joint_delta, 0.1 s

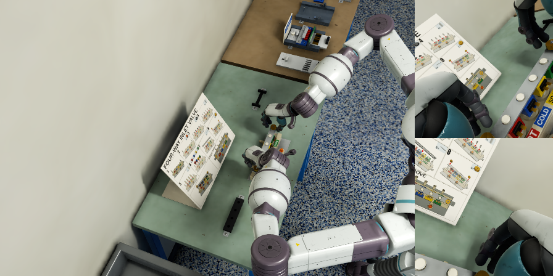R joints 116 57 -112 125 42 -73 93, 656 -226 107, 4 -2 -100, 97 -23 4, 32, tips 21 32 153, 34 85 154, 9 85 154. L joints 114 40 -109 119 47 -54 68, 654 9 107, 3 -2 -100, -88 47 -4, 32, tips 22 -32 153, 34 -85 154, 9 -84 154. Torso joints 503. Base. Camera 334 975 1772, 28 -50 -82, -91 -40 -7

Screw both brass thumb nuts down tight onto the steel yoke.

R523546476491522664302498t500502500i500499500m500499500 L487475517512463380648498t500498500i500500501m500500500 B500500500
